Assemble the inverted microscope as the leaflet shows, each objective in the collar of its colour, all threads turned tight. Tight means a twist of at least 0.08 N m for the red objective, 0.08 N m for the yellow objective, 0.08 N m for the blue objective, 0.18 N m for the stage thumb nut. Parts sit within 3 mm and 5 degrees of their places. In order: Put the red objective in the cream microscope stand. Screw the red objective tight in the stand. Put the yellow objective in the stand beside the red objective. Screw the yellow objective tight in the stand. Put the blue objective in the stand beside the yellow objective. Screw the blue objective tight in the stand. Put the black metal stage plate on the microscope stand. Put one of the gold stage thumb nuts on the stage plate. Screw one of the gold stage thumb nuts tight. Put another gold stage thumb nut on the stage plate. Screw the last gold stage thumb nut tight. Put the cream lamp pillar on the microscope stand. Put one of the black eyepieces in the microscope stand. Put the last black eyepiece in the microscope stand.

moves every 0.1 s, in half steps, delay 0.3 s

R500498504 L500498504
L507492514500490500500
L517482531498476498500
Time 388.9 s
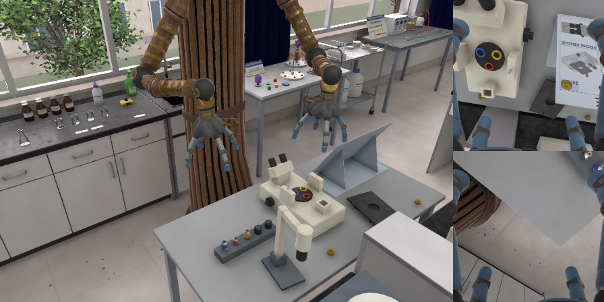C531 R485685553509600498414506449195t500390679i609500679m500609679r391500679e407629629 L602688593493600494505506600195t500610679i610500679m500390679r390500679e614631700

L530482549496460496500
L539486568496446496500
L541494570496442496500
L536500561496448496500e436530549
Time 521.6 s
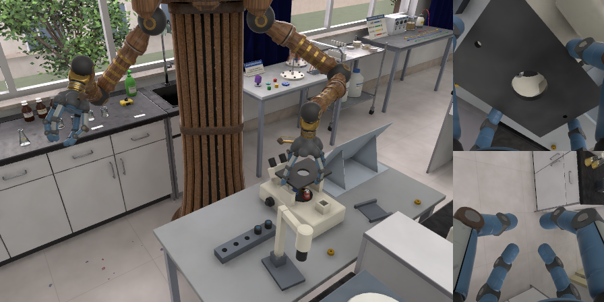C531 R354647523481571432402490516050t500465679i535500679m500535679r465500679e343658653 L581715561501600500444500583133t500579679i615500677m500426679r384500677e631638652

hold
hold
L500502500498500502500
L502508498e500500500
L502506500e500498498
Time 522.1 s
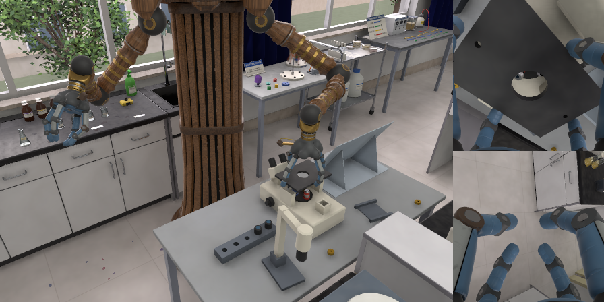C531 R354647523481571432402490516050t500465679i535500679m500535679r465500679e343658653 L581715561500600500444501583133t500579679i615500677m500426679r384500677e631638652

Le500500498
hold
hold
hold
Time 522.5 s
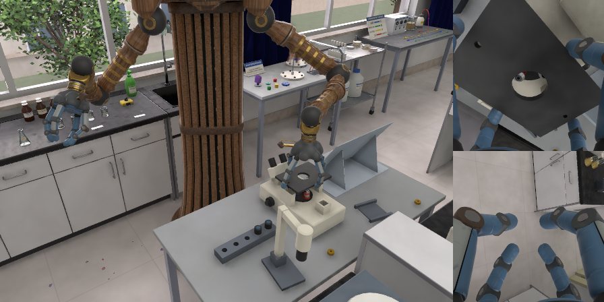C531 R354647523481571432402490516050t500465679i535500679m500535679r465500679e343658653 L582717560500600499444501583133t500579679i615500677m500426679r384500677e631638653

hold
L498496502498502502500
hold
L500500502
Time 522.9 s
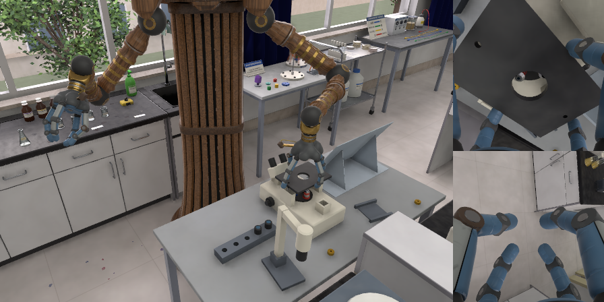C531 R354647523481571432402490516050t500465679i535500679m500535679r465500679e343658653 L582717560500600499444501583133t500579679i615500677m499426679r384500677e631638653

L500502502
L500504502
L500502502m501540492
hold
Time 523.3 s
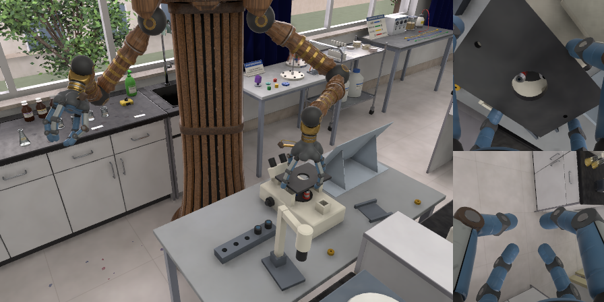C531 R354647523481571432402490516050t500465679i535500679m500535679r465500679e343658653 L582718560499600498444501583133t500579679i615500677m499426679r384500677e631639654

hold
hold
hold
L500508502
L500522502500498502500
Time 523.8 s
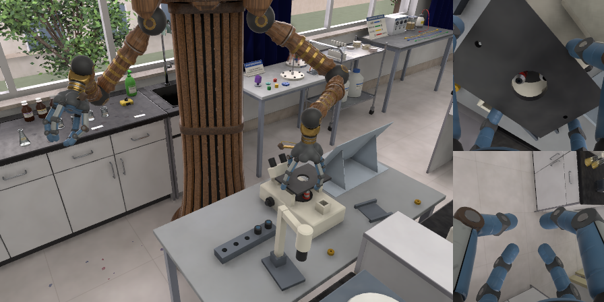C531 R354647523481571432402490516050t500465679i535500679m500535679r465500679e343658653 L582719560499600498444501583133t500579679i615500677m500426679r384500677e630639654

L500520504
L500510504
L498502502
hold
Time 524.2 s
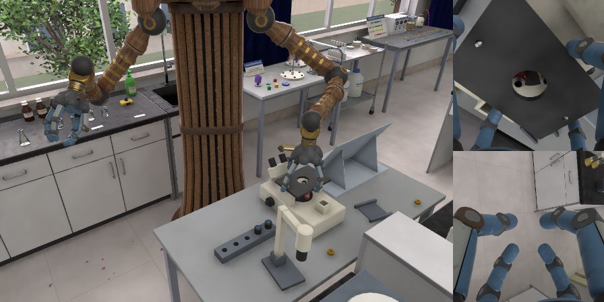C531 R354647523482571432402490516050t500465679i535500679m500535679r465500679e343658653 L582723560498600498443500582133t500579679i615500677m500426679r384500677e629641654

hold
hold
L500502502t500486499m501521498
Lt500499500m500500501
Lt500501500m500499500
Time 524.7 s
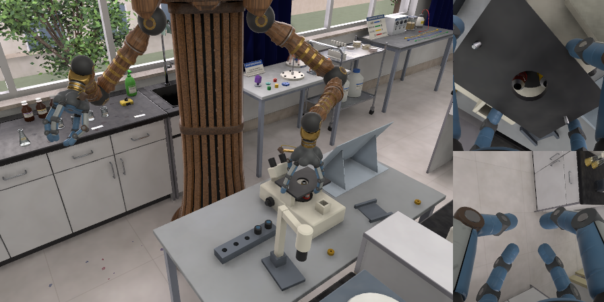C531 R354647523481571432402490516050t500465679i535500679m500535679r465500679e343658653 L582724560498600498444501583133t500579679i615500677m500426679r384500677e629641655

Lt500501500m500499500
L500500502t500502501m500499500
Lt500502501m500498500
L500486502t500502500m500497500e506490492
L500464504i502500499r498500499
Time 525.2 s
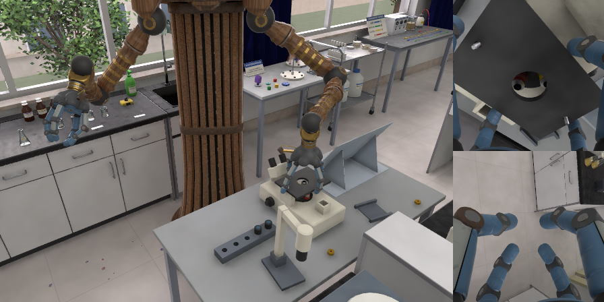C531 R354647523482571432402490516050t500465679i535500679m500535679r465500679e343658653 L582725560498600498444501583138t500581679i615500677m500424679r384500677e629642655

L500446502t500503500i515500492m500493500r485500492
L500436502t500504500i521500489m500492500r480500489
L500438502t500503499i517500490r480500488
L500450502t500501499i515500489r485500489
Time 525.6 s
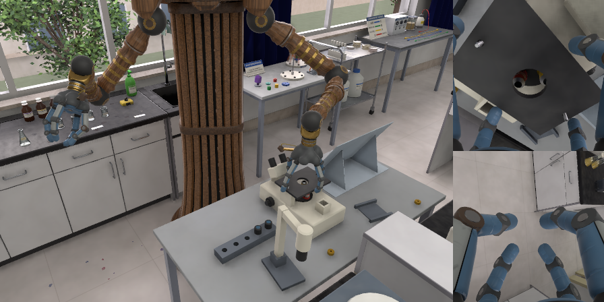C531 R354647523481571432402490516050t500465679i535500679m500535679r465500679e343658653 L581721560498600498444501583143t500584680i615500677m500421679r384500677e630640654

L500468502t500499499i509500492r490500492
Li511500490r494500494
Lr496500497
Lt500501500i508500493
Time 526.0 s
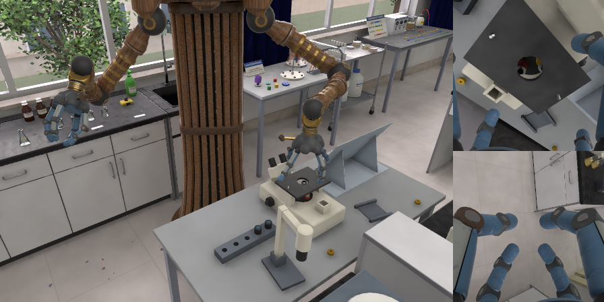C531 R354647523481571432402490516050t500465679i535500679m500535679r465500679e343658653 L581709560498600498444501583153t500587679i635500666m500414679r361500664e632636654

L500498502i505500496
Lt500502501i502500499m500498500r502500502
Lt500507502i491500507m500493501r510500508
Lt500515502i478500515m500485501r523500516
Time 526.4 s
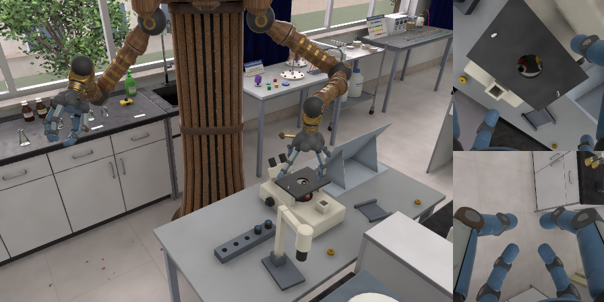C531 R354647523482571432402490516050t500465679i535500679m500535679r465500679e343658653 L581707560498600498444500583153t500586679i643500660m500414679r354500657e633635653

Lt500515500i473500516m500481500r529500517
Lt500512499m500485499r526500513
Lt500509498i490500503
Lt500507498i494500501
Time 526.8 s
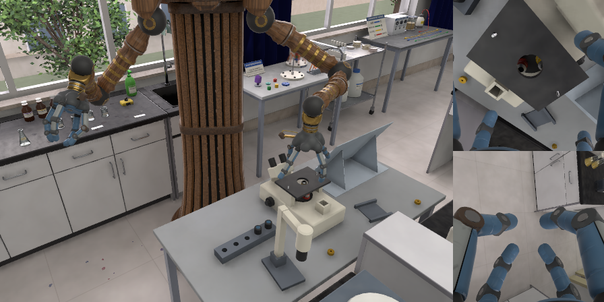C531 R354647523482571432402490516050t500465679i535500679m500535679r465500679e343658653 L581707560498600498444500583177t500599681i627500673m500402680r370500670e633635653

Lt500502500
hold
L500484502t500498500i499500500m500501500e506488492
L500458502
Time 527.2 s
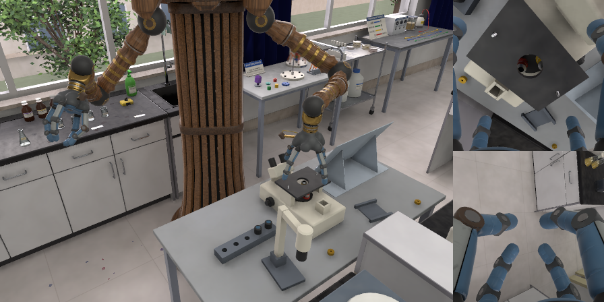C531 R354647523481571432402490516050t500465679i535500679m500535679r465500679e343658653 L581707560498600498444500583195t500610679i612500678m500390679r390500679e633635653

L500432502
L498416502
L500418502
L500436502e513470482
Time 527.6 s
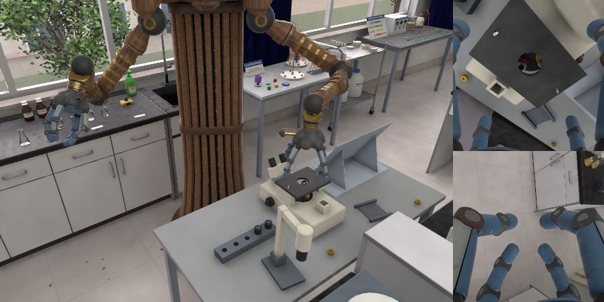C531 R354647523481571432402490516050t500465679i535500679m500535679r465500679e343658653 L582703560498600498444501583195t500609679i609500679m500391679r390500679e634633653

L498460502
L498482502
hold
hold
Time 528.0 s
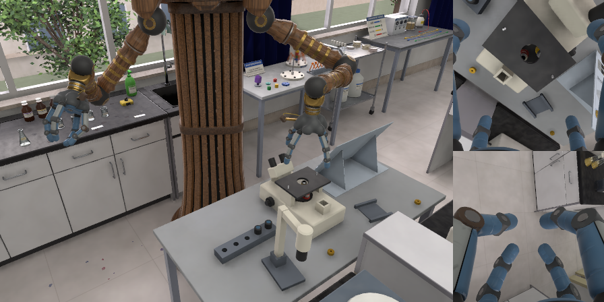C531 R354647523481571432402490516050t500465679i535500679m500535679r465500679e344658653 L582685560498600498444501583195t500609679i609500679m500391679r390500679e637626650

hold
B498506500
B495516500
B492527500
B488537500
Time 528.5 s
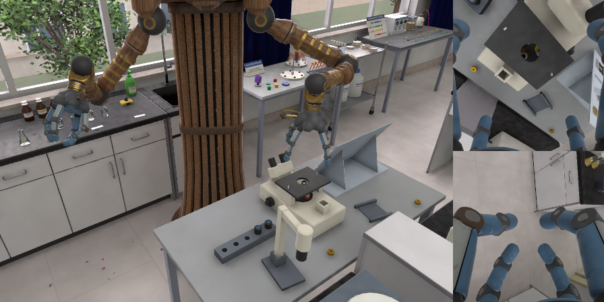C531 R354647523482571432402490516050t500465679i535500679m500535679r465500679e344658653 L581684560498600498444500583195t500609679i609500679m500391679r390500679e638626650

B485546500
B484553500
B483557500
B481559500
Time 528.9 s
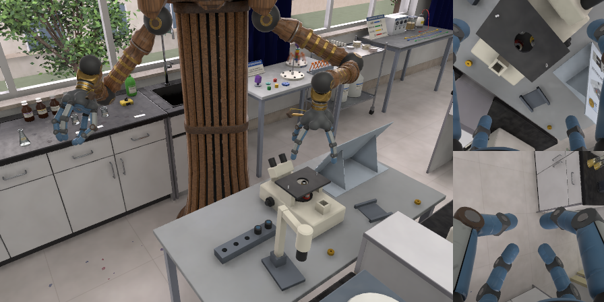C531 R366648528482571432402490516050t500465679i535500679m500535679r465500679e359658659 L594684565498600498444500583195t500609679i609500679m500391679r390500679e653626656

B481559500
B482557501
B483552501
B485546500
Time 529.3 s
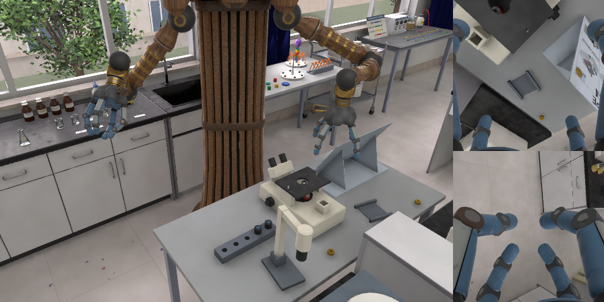C531 R392647537482571432402490516050t500465679i535500679m500535679r465500679e385658668 L619685573498600498444500583195t500609679i609500679m500391679r390500679e678626664

B488539500
B491529500
B495518500
B498508500
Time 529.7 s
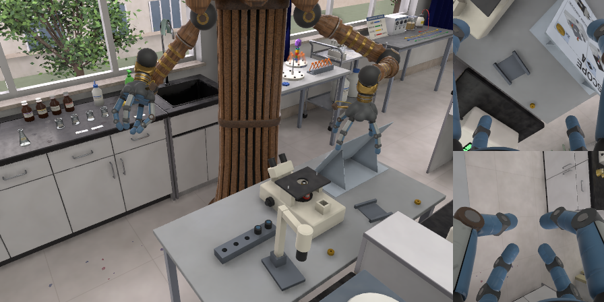C531 R412647544481570432402489516050t500465679i535500679m500535679r465500679e401658673 L640685581497600498444500583195t500609679i609500679m500391679r390500679e695626670

hold
hold
hold
hold
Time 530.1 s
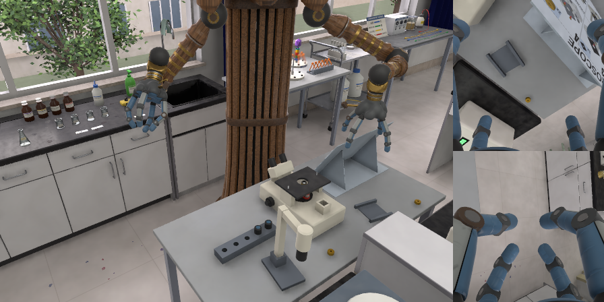C531 R421647547481571432402489516050t500465679i535500679m500535679r465500679e410658676 L648685584497600498443500583195t500609679i609500679m500391679r390500679e704626673

hold
hold
hold
hold
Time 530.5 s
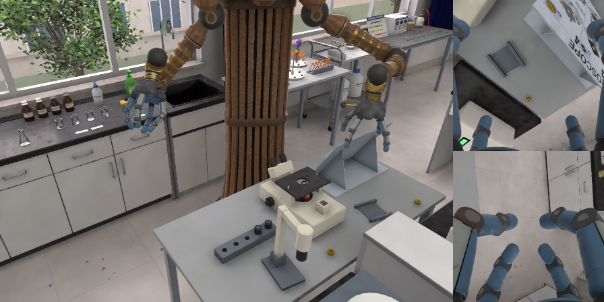C531 R420647547482571432402490516050t500465679i535500679m500535679r465500679e410658676 L647684584498600498443500583195t500609679i609500679m500391679r390500679e703626673

L498498502
L498492502t500497500i497500500m500502500r503500500
L500464502t500491500i492500500m500508500r508500500
L504434502t500488500i488500500m500511500r511500500e523446481
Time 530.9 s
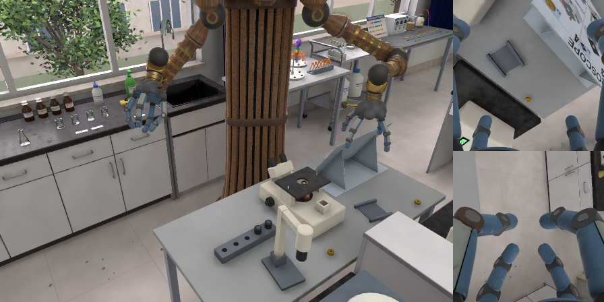C531 R421647547482571432402490516050t500465679i535500679m500535679r465500679e410658676 L648685584498600498443500583195t500609679i609500679m500391679r390500679e704626673

L512418500500496500500t500490500i489500499m500511499r511500499e533418481
L520412499498492500500t500493500i489500499m500510499r511500499e527428487
L542426494498484500500t500496500i488500500m500511500r511500500e518454503
L581458485496472498500t500495500i487500500m500512500r512500500e511478522
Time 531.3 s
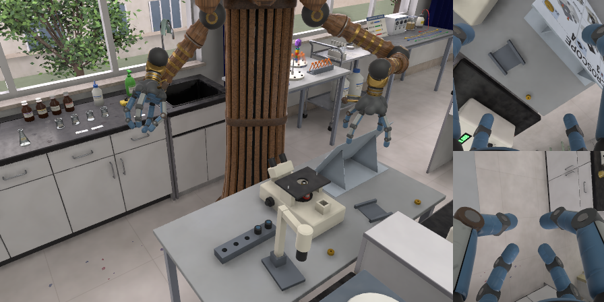C531 R420647547482571432402490516050t500465679i535500679m500535679r465500679e410658676 L648677584498600498443501582181t500600679i601500679m500399679r399500679e706621672

L611490478496462498500t500494500i487500500m500512500r513500500e507494534
L621516477496458500500t500492500i488500500m500512500r512500500e503506534
L621528475496456500500t500492500i487500500m500512500r512500500e499512526
L619532475498456500500t500491500i487500500m500512500r512500500e497510514
